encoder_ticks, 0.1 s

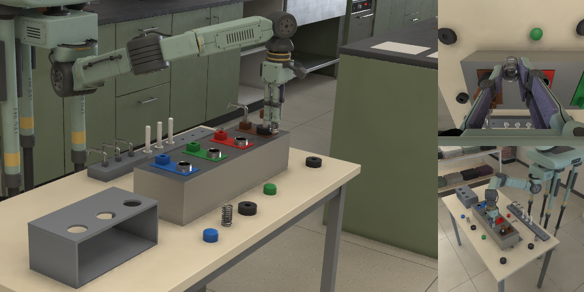R joints 19 110 -85 70 -73 101 54, 793 191 198, 1 0 -100, 0 -100 0, 24. Torso joints 598. Base. Camera 1713 -1509 753, -51 80 -32, 83 56 5
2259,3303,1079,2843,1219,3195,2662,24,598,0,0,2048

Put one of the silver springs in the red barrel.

2365,3305,1118,2970,1243,3196,2693,19,598,0,0,2048
